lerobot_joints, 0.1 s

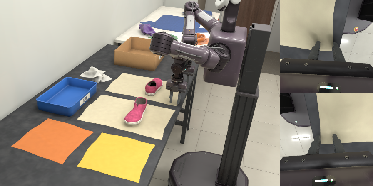R joints 115 33 -122 144 -63 -2 103, 266 -126 19, 0 0 -100, 100 1 0, 32. L joints 112 35 -121 144 -65 -3 104, 265 129 19, 0 0 -100, -100 -2 0, 32. Torso joints 635. Base. Camera 7 1678 845, 26 -85 -45, -95 -32 6
{"right_j1.pos": 114.6, "right_j2.pos": 33.3, "right_j3.pos": -122.5, "right_j4.pos": 143.6, "right_j5.pos": -62.9, "right_j6.pos": -2.0, "right_j7.pos": 103.1, "right_grip.pos": 29, "left_j1.pos": 112.3, "left_j2.pos": 35.3, "left_j3.pos": -120.5, "left_j4.pos": 143.8, "left_j5.pos": -65.4, "left_j6.pos": -2.6, "left_j7.pos": 104.0, "left_grip.pos": 29, "t1.pos": 635.2, "forward.pos": 0.0, "left.pos": 0.0, "turn_left.pos": 0.0}

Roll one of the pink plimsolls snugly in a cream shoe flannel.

{"right_j1.pos": 114.3, "right_j2.pos": 33.3, "right_j3.pos": -122.7, "right_j4.pos": 143.2, "right_j5.pos": -62.8, "right_j6.pos": -2.2, "right_j7.pos": 102.8, "right_grip.pos": 29, "left_j1.pos": 112.0, "left_j2.pos": 35.2, "left_j3.pos": -120.8, "left_j4.pos": 143.5, "left_j5.pos": -65.3, "left_j6.pos": -3.0, "left_j7.pos": 103.8, "left_grip.pos": 29, "t1.pos": 635.2, "forward.pos": 0.1, "left.pos": -0.1, "turn_left.pos": 0.0}
